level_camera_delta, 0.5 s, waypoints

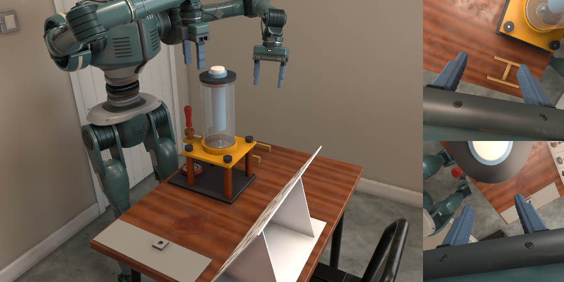R -65 352 1155, 1 100 0, 59 0 -81, 59. L 175 466 1269, -11 96 -24, -91 0 42, 73. Base. Camera 818, -2 47 88, 100 4 0

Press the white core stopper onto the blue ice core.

R434484470500500501500 L500500500 B500500500
